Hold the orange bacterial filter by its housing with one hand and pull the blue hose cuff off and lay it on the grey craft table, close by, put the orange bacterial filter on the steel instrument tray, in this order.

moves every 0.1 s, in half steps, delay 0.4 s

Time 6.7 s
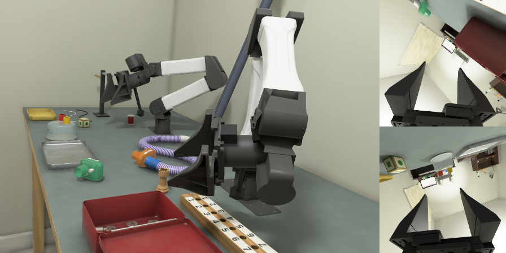C513 R426555554429530437564493424075 L495557396402514515493544411075

hold
R498500492500502496500 L496498508498504496500
R492500482500506490500 L488494518494508492496
R484500466502510482500 L482490530492512488500
R477498452504516474500 L479488538490516486500
R479498430505520464500 L477490542490518482500
R491500410505526456500 L475488544488520480495
R515504396505528450500 L473488548488522480500
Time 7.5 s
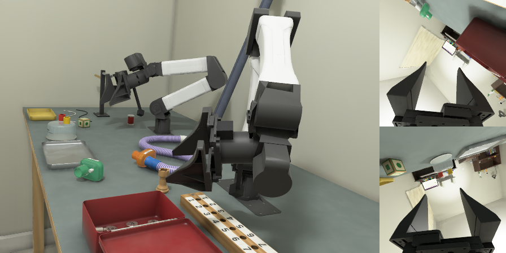C513 R425555551428534439562490422075 L494556398403518518491542410071

R544504393507528448500 L475488552488522480497
R563510399509528444500 L479486554484522480500
R575508407509528446500 L483484556482522480497
R583512411509530444500 L487488558484524478500
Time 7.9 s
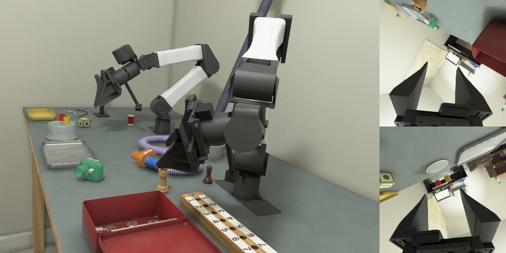C513 R421555536430553451544479413075 L489554406409531529484537409066

R587514413507528442500 L493492560484524478497
R587514419509528442500 L501496560486522478500
R585512421509530446500 L509494560486522480497
R587512417509530446500 L515496558486522480500
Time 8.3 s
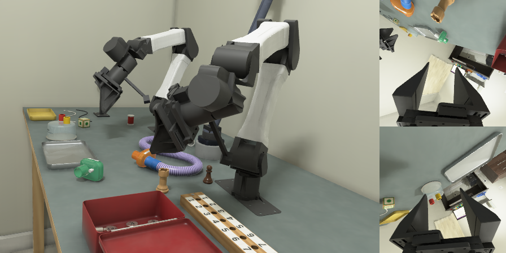C513 R433556516445577467515470406075 L485552417420546539474532409060

R587512415509530446500 L517500556486522480500
R585514413509530444500 L517502552486520480500
R585514417509530446500 L515500548488518482496
R575522425509528450500 L513498544490516484500
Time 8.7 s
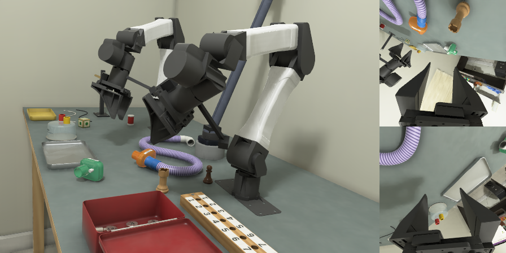C513 R449558498472594478484473405075 L486551429435561545464528411054

R557530439507524458500 L509498538490514488500
R535530456504518470500 L506498528492510490500
R520520474504510482500 L504498516496506492500
R512510484502504492500 L502500506
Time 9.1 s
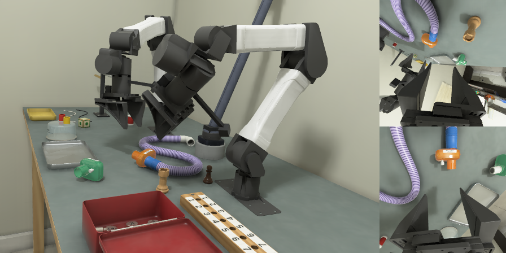C513 R466561481505599485457488410075 L489552439451573548456526414050

R506504492500502496500 L502500502500502498500
hold
hold
R506506496
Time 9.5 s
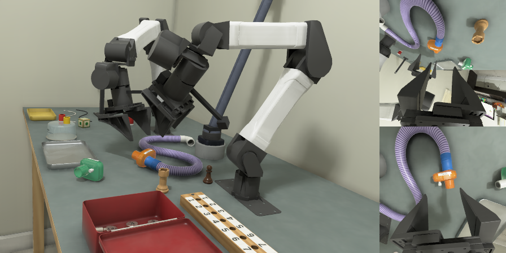C513 R472566474521597486447499415075 L490552444458577548452526416050

R512518484498502502500
R520532476496504504500
R522548478496504504500
R518556486
R514560492
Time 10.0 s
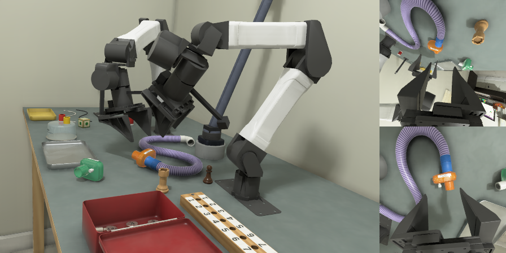C513 R472566473521597486447500415075 L490552444458577548452526416050

R512554494
R512548496
R508538496
R504526500
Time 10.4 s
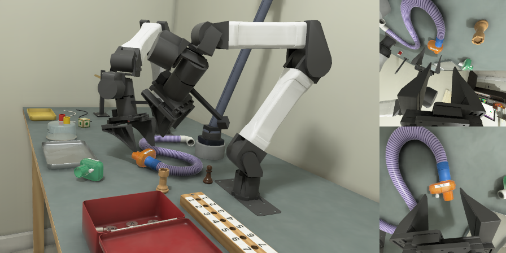C513 R476573469519597483445496417075 L490552444458577548452526416050

R502514500
hold
hold
R500506502500502500460
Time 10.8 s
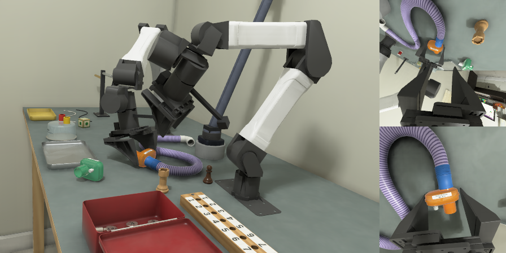C513 R478582468519597483445496417075 L490552444458577548452526416050

R500506502500502500460
R502506502502500502460
R502506502502498502490
R500504502502500502490
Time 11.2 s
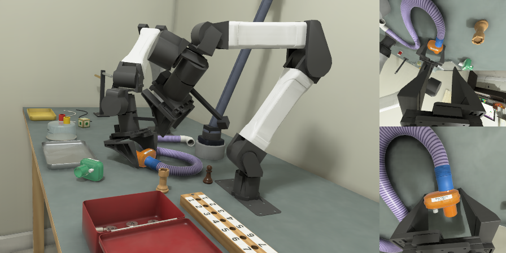C513 R478583468519597483445496417074 L490552444458577548452526416050

R500504500502500500490
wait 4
R492492504492500508500 L496504508
R482480508482498514500 L492508516
R480472512472496518500 L486518526
R478466506466496520500 L480526534500500498500
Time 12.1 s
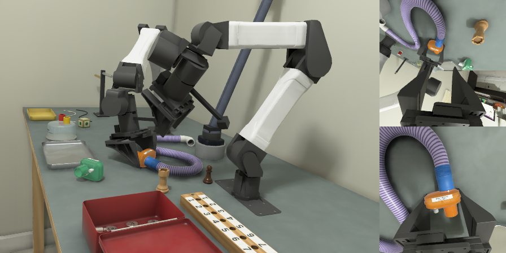C513 R478583468519597483445496417067 L490552444458577548452526416050

R476464504464498521500 L475534542500500496500
R476464502464498521500 L471536546
R478468504466498520500 L471538548
R480472502470496518500 L471536548500500498500
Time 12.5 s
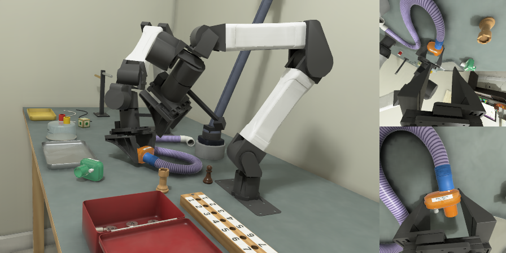C513 R475579470509594468447478418067 L487554449459577548451526417050

R486478500478498514500 L473534544
R492484498484498508500 L478528534
R494488498 L486520522500500498500
L492512514
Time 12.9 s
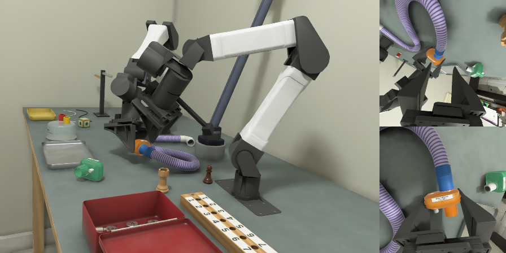C513 R471575471499587451452457424067 L482560457459578548451526417050

hold
hold
hold
L494518512500502500500
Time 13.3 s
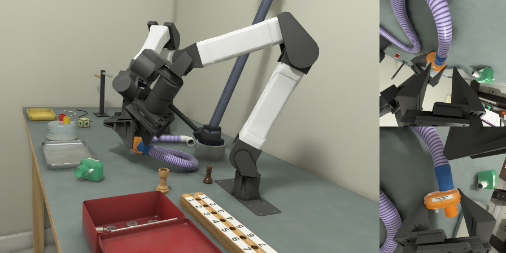C513 R470573471496583445455449427067 L478564462460578549452527417050

L488534522500504502500
L484542528
L484540524500502500500
L486534520
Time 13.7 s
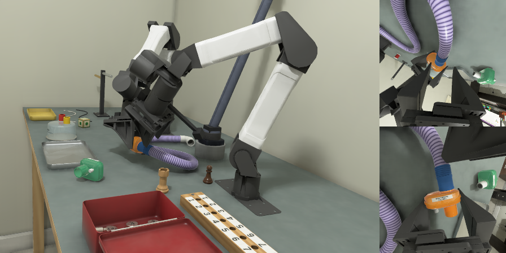C513 R470573471496583445455449427067 L478565463461578549451527417050

L490530516
L494522512
L496514508
hold
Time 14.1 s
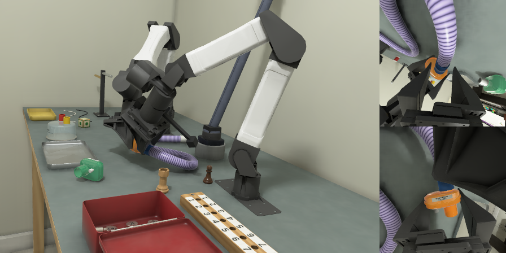C513 R470573471496583445455449427067 L474573468461577550449527418050

hold
hold
L502506500498500500460
L502506500498500500460
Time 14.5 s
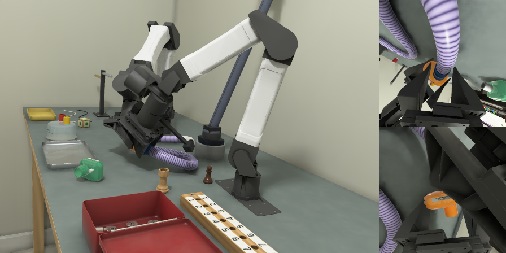C513 R470573471496583445455449427067 L473575470461577550449527418050

L500504500500498498460
R500490496 L500504496498498498500
hold
hold
R484486506 L514504488
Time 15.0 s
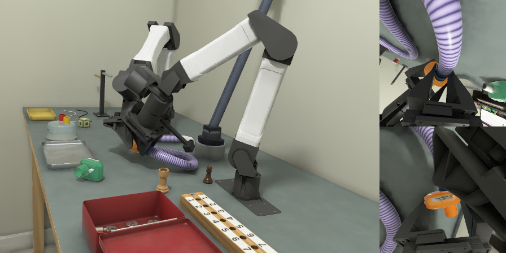C513 R469573471495583445455449427067 L474575470461577550449527419029

R468482516 L528504480
R452480523496502504500 L542508475500498496500
R438488531496504508500 L555520465500498486500
R434500533488506516500 L569534461506500470500
R433514537484506526500 L581550461515504456500
R437526541484508532500 L593560463521506442500
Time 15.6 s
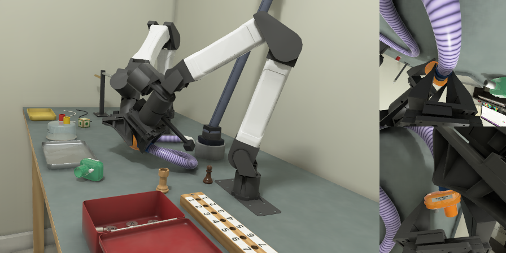C513 R469570472499581442456447427067 L473572471457574552447527420029

R437536541485510536500 L597566465521506434500
R435542543487512536500 L599570465519504428500
R437544543494516530500 L601568463515500428500
R437544543510518520500 L601566461499492436500
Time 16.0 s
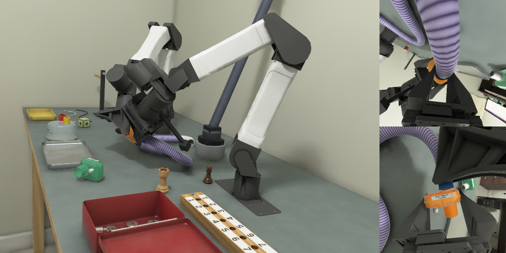C513 R466564471500568427461432438067 L471567470456562565441535427028

R437546543526522508500 L599566461481486446500
R460536533536518497500 L572546475468488470500
R492518518538508489500 L538516485464490495500
R498496506534504486500 L520502490462492511500
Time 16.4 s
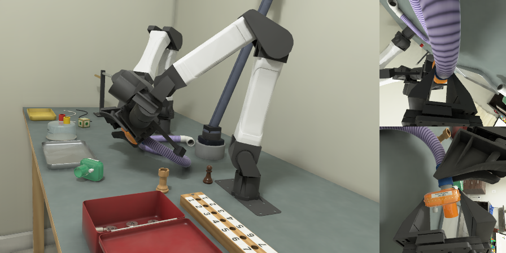C513 R464564472494550414473416453067 L473568470470551581439554443028

R496490502530504484500 L516504494464494513500
R498494502530504482500 L512506496466496514500
R502498504530504484500 L506504496470496514500
R502498504520504490500 L502502498480496512500
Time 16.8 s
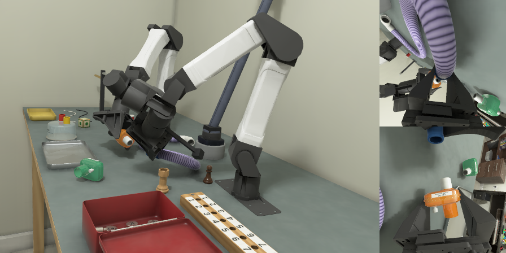C513 R458570478489570429463431438067 L482575465470569566450547427028

hold
hold
hold
R470490488504508490500 L484510498494512502500
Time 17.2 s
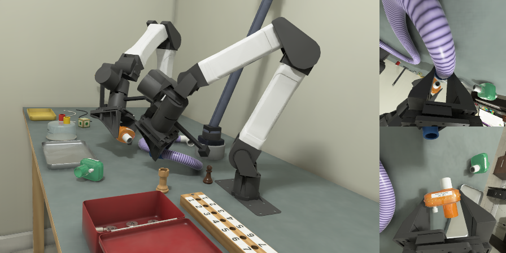C513 R458569478497583445455449426067 L483576464461578548449525418028

R444482481508516480500 L470522494488524502500
R424476475508520474500 L466530496488526502500
R420480477508522472500 L474530498490520502500
R416492475510522470500 L484526500494512502500
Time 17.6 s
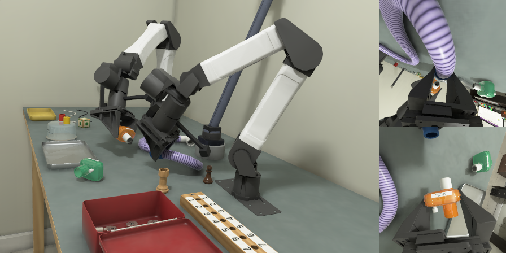C513 R457569479497584446453451426067 L483576464459579546449522417028

R416506475512522468500 L490520500
R418518477512524468500 L492512500
R420524479510524470500 L496510500500500502518
R432524481508520474500
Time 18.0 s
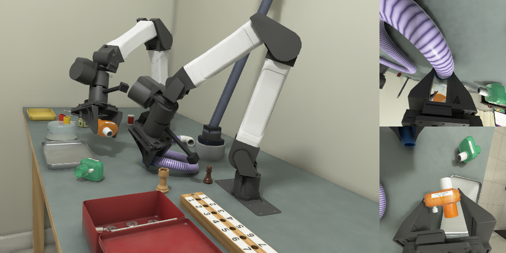C513 R443565474505587451437465431067 L479582463467583546437516424028

R448520485508516478500
R470512492
R486504498502504492500
hold
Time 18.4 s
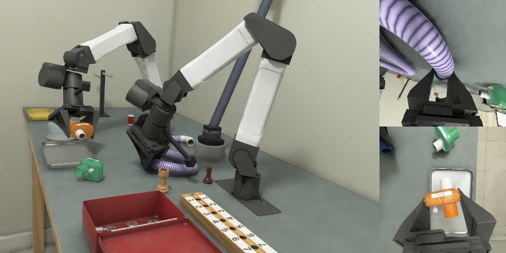C513 R427569469516589456422484439067 L479583464468582547436518425041

hold
hold
R500520500 L492484486492500506500
R500540500 L496454480488498504500
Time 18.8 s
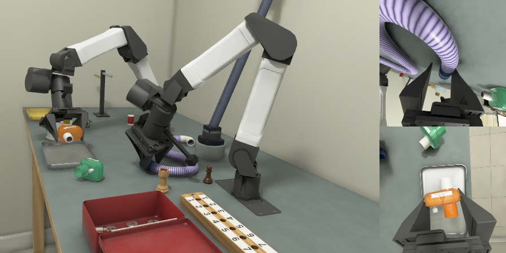C513 R422571468520588458418491443067 L479583465468582548436519425046

R500552502 L502426474478494502500
R500548502 L506414466470490502500
R498538502 L517424454464490501500
R500528500 L525440440464488497500
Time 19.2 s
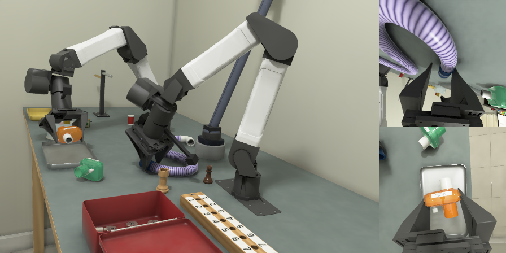C513 R422573468520588458418491443067 L479582464468583546436517425046

R500520500 L529454434466488496500
R498512500 L529462442470490498500
L519476464482496500500
hold
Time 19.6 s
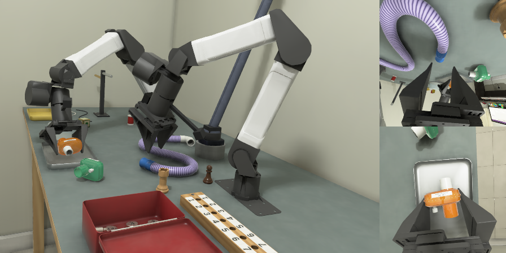C513 R422581468520589458418492443067 L482567456466590526441501419046

L500494496498500500500
R500506500 L500496498
hold
R498506500500502498510
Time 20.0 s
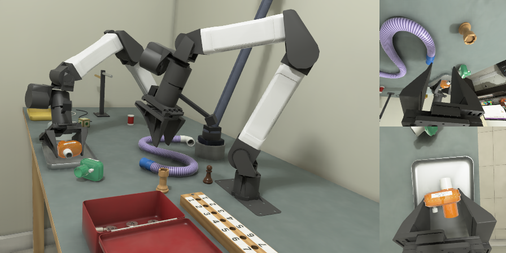C513 R422582468520588458418492443067 L486562447467594509445489417046

hold
R498506502
hold
R500502502
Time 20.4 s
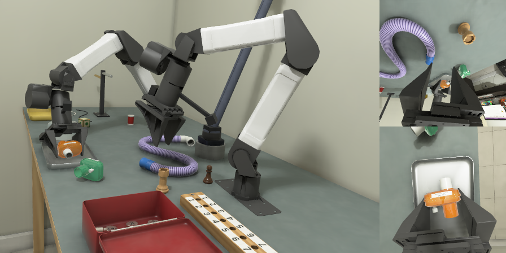C513 R422582468520588458418492443069 L486561447467594509445489417046

R498476504
R498448508502500500500
R498428512504504512500
R498424516506508524500
R500428524510514534500
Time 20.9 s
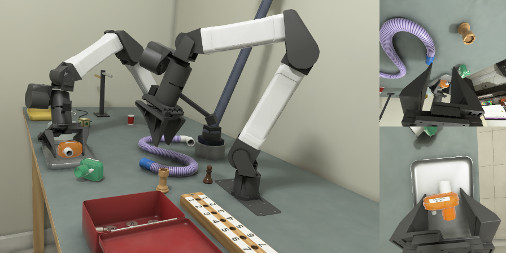C513 R422582468520588458418492443075 L486561446467594509445489417046

R510442532511514536500
R519454538514514534500
R517462540514512532500
R510474526508508522500
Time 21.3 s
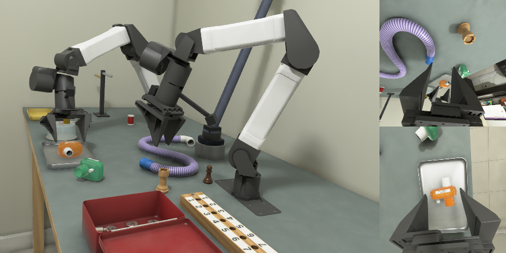C513 R421570471510592461417486446075 L486561446467594509445489417046

hold
hold
hold
hold
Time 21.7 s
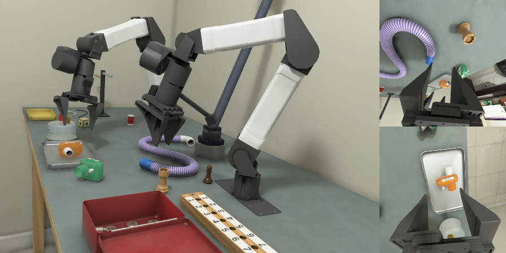C513 R425560478485594470417471451075 L486561446467594509445489417046

hold
hold
hold
hold
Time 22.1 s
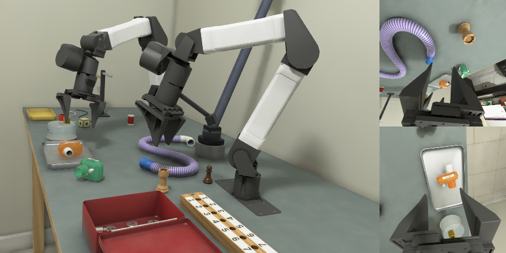C513 R425560479484594470417471452075 L486561446467594509445489417046

hold
hold
hold
hold
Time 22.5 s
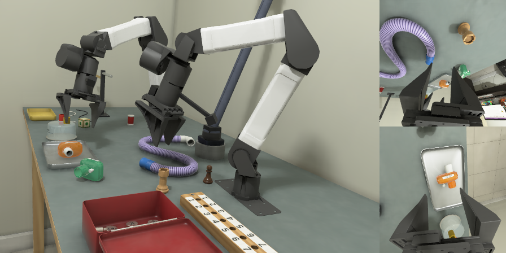C513 R425560479484594470417471452075 L486561446467594509445489417046

done
